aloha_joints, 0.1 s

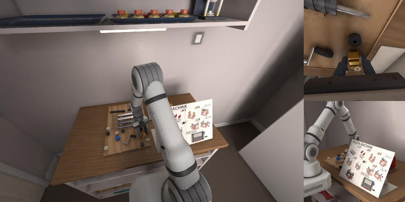R joints -17 42 111 -2 51 -1, 451 116 892, -38 -14 -91, 34 -94 0, 38. Torso joints 569. Base. Camera 6 135 1608, 73 -14 -67, -18 -98 0
[-0.300, 0.740, 1.933, -0.026, 0.885, -0.020, 0.34, 0.569, 0.000, 0.000, 0.000]

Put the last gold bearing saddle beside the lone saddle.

[-0.302, 0.741, 1.931, -0.025, 0.886, -0.019, 0.00, 0.569, 0.000, 0.000, 0.000]
